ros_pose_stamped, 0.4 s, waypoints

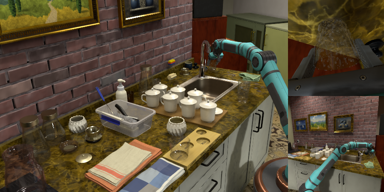R 273 -1089 844, 10 -52 -85, 98 19 0, 73. Base. Camera 949 1228 1549, -3 -92 -38, -100 5 -5
pose: {position: {x: 0.2730, y: -1.0888, z: 0.8437}, orientation: {x: 0.611, y: 0.743, z: -0.173, w: 0.212}}
gripper: {position: 0.0728}
base: {forward: 0.0000, left: 0.0000, turn_left: 0.000}

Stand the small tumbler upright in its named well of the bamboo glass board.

pose: {position: {x: 0.2730, y: -1.0890, z: 0.8696}, orientation: {x: 0.608, y: 0.745, z: -0.174, w: 0.211}}
gripper: {position: 0.0629}
base: {forward: 0.0001, left: 0.0002, turn_left: 0.000}
